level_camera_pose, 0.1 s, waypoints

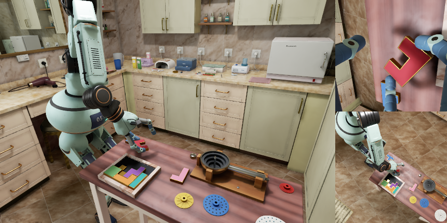R -111 437 670, 52 83 21, -77 56 -30, 77, tips 0 -47 147, 39 21 146, -42 23 147. Base. Camera 499, -2 42 91, 100 4 0
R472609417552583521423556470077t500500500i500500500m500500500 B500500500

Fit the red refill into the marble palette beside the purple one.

R473607411546589495412546508062i490499498m510499499
